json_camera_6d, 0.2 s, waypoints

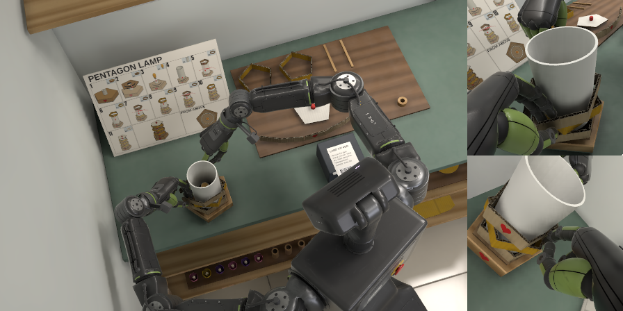R -46 4 1850, 9 45 89, -87 47 -15, 0, tips 33 78 95, 29 110 121, 6 40 64, -10 37 59, -22 37 55. L -139 129 1794, 54 40 74, -20 92 -35, 9, tips 15 -35 124, 24 -59 125, 6 -59 125, -10 -42 59, -22 -40 54. Base. Camera 1740, -9 -46 -88
{"right": {"position": [-0.046, 0.004, 1.850], "rotation": [0.486, 0.759, -0.434, -0.869, 0.472, -0.147], "gripper": 0.000, "thumb": [0.033, 0.078, 0.095], "index": [0.029, 0.110, 0.121], "middle": [0.006, 0.040, 0.064], "ring": [-0.010, 0.037, 0.059], "little": [-0.022, 0.037, 0.055]}, "left": {"position": [-0.139, 0.129, 1.794], "rotation": [0.817, -0.043, -0.575, -0.198, 0.915, -0.351], "gripper": 0.009, "thumb": [0.015, -0.035, 0.124], "index": [0.024, -0.059, 0.125], "middle": [0.006, -0.059, 0.125], "ring": [-0.010, -0.042, 0.059], "little": [-0.022, -0.040, 0.054]}, "base": [0.000, 0.000, 0.000]}

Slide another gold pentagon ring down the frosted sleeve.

{"right": {"position": [-0.046, 0.004, 1.850], "rotation": [0.484, 0.757, -0.438, -0.871, 0.465, -0.158], "gripper": 0.000, "thumb": [0.032, 0.079, 0.095], "index": [0.029, 0.110, 0.121], "middle": [0.006, 0.040, 0.064], "ring": [-0.010, 0.037, 0.059], "little": [-0.022, 0.037, 0.054]}, "left": {"position": [-0.140, 0.122, 1.780], "rotation": [0.817, -0.043, -0.575, -0.198, 0.915, -0.351], "gripper": 0.010, "thumb": [0.015, -0.035, 0.124], "index": [0.024, -0.058, 0.125], "middle": [0.006, -0.060, 0.125], "ring": [-0.010, -0.042, 0.061], "little": [-0.022, -0.040, 0.055]}, "base": [0.000, 0.000, -0.001]}
